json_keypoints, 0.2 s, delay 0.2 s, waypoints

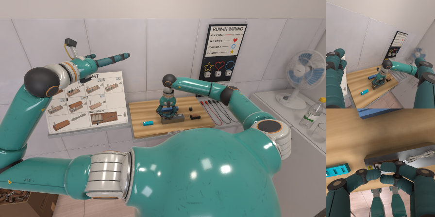R 536 -52 61, 1 0 -100, -16 -99 0, 0, tips 0 -9 129, 12 8 131, -12 6 129. L 389 220 487, 76 -65 -7, -61 -74 29, 126, tips 0 75 145, 12 -74 147, -12 -74 147. Base. Camera -226 194 731, 76 -22 -61, -24 -97 5
{"right": {"points": [534.2, -51.3, 181.2, 537.2, -41.6, 61.2, 534.1, -61.4, 61.2], "thumb": [0.0, -8.6, 129.1], "index": [11.5, 8.1, 130.5], "middle": [-11.5, 5.5, 129.2]}, "left": {"points": [298.5, 298.2, 495.2, 345.1, 166.3, 508.0, 433.7, 274.3, 465.2], "thumb": [0.0, 75.2, 145.4], "index": [11.5, -74.1, 146.5], "middle": [-11.5, -74.1, 146.5]}, "base": [0.0, 0.0, 0.000]}

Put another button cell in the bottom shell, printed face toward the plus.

{"right": {"points": [534.1, -50.2, 176.8, 537.1, -40.6, 56.8, 533.9, -60.3, 56.8], "thumb": [0.0, -6.4, 127.8], "index": [11.5, 4.2, 128.6], "middle": [-11.5, 5.0, 128.9]}, "left": {"points": [298.0, 297.3, 495.5, 345.1, 165.6, 508.4, 433.4, 274.0, 465.9]}, "base": [0.1, -0.2, 0.000]}
